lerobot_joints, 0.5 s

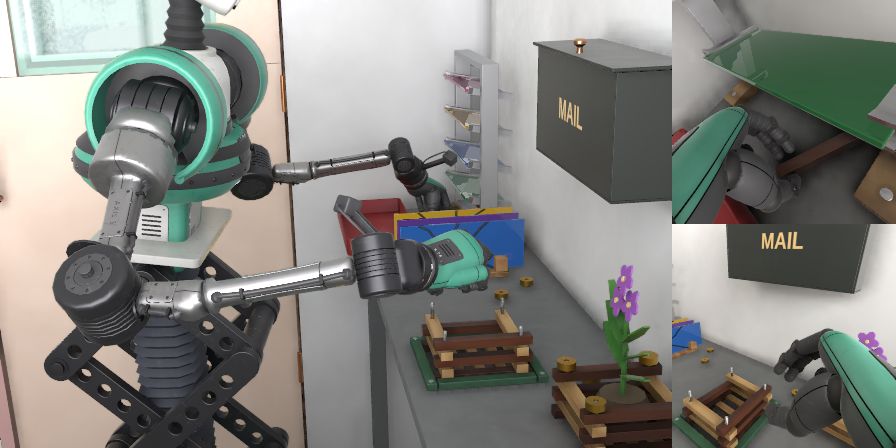R joints -6 54 18 104 118 -59 -30, 454 -297 212, 7 70 -71, 84 34 43, 32, tips 15 23 125, 24 71 126, 6 70 125, -10 40 66, -22 39 59. L joints 4 37 12 93 8 -70 69, 470 547 22, 19 -7 -98, -34 -94 0, 25, tips 15 -28 123, 24 -67 125, 6 -68 125, -10 -40 65, -21 -39 59. Torso joints 248. Base. Camera 402 -1432 641, -8 95 -29, 100 8 -4
{"right_j1.pos": -6.3, "right_j2.pos": 53.8, "right_j3.pos": 17.9, "right_j4.pos": 104.3, "right_j5.pos": 118.1, "right_j6.pos": -58.7, "right_j7.pos": -29.9, "right_grip.pos": 34, "right_thumb_x.pos": 14.7, "right_thumb_y.pos": 23.2, "right_thumb_z.pos": 124.6, "right_index_x.pos": 23.9, "right_index_y.pos": 70.9, "right_index_z.pos": 125.9, "right_middle_x.pos": 6.1, "right_middle_y.pos": 70.2, "right_middle_z.pos": 125.3, "right_ring_x.pos": -10.0, "right_ring_y.pos": 40.1, "right_ring_z.pos": 66.0, "right_little_x.pos": -21.6, "right_little_y.pos": 39.0, "right_little_z.pos": 59.4, "left_j1.pos": 3.5, "left_j2.pos": 37.2, "left_j3.pos": 12.4, "left_j4.pos": 92.8, "left_j5.pos": 8.3, "left_j6.pos": -70.1, "left_j7.pos": 69.3, "left_grip.pos": 26, "left_thumb_x.pos": 15.3, "left_thumb_y.pos": -27.9, "left_thumb_z.pos": 123.4, "left_index_x.pos": 23.6, "left_index_y.pos": -67.2, "left_index_z.pos": 124.7, "left_middle_x.pos": 6.4, "left_middle_y.pos": -67.8, "left_middle_z.pos": 124.5, "left_ring_x.pos": -9.9, "left_ring_y.pos": -40.0, "left_ring_z.pos": 65.2, "left_little_x.pos": -21.1, "left_little_y.pos": -39.2, "left_little_z.pos": 58.7, "t1.pos": 248.4, "forward.pos": 0.0, "left.pos": 0.0, "turn_left.pos": 0.0}

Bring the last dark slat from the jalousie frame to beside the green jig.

{"right_j1.pos": -6.3, "right_j2.pos": 53.8, "right_j3.pos": 17.9, "right_j4.pos": 104.3, "right_j5.pos": 118.1, "right_j6.pos": -58.7, "right_j7.pos": -30.0, "right_grip.pos": 34, "right_thumb_x.pos": 14.8, "right_thumb_y.pos": 23.2, "right_thumb_z.pos": 124.6, "right_index_x.pos": 23.9, "right_index_y.pos": 71.1, "right_index_z.pos": 125.9, "right_middle_x.pos": 6.0, "right_middle_y.pos": 69.8, "right_middle_z.pos": 125.3, "right_ring_x.pos": -10.0, "right_ring_y.pos": 40.0, "right_ring_z.pos": 65.3, "right_little_x.pos": -21.3, "right_little_y.pos": 38.9, "right_little_z.pos": 59.5, "left_j1.pos": 3.7, "left_j2.pos": 36.9, "left_j3.pos": 12.1, "left_j4.pos": 92.0, "left_j5.pos": 7.8, "left_j6.pos": -69.4, "left_j7.pos": 69.5, "left_grip.pos": 20, "left_thumb_x.pos": 15.3, "left_thumb_y.pos": -28.4, "left_thumb_z.pos": 123.8, "left_index_x.pos": 23.6, "left_index_y.pos": -65.4, "left_index_z.pos": 125.1, "left_middle_x.pos": 6.4, "left_middle_y.pos": -63.9, "left_middle_z.pos": 124.4, "left_ring_x.pos": -9.9, "left_ring_y.pos": -40.1, "left_ring_z.pos": 66.3, "left_little_x.pos": -21.4, "left_little_y.pos": -39.2, "left_little_z.pos": 59.6, "t1.pos": 248.4, "forward.pos": -0.1, "left.pos": -0.1, "turn_left.pos": 0.0}
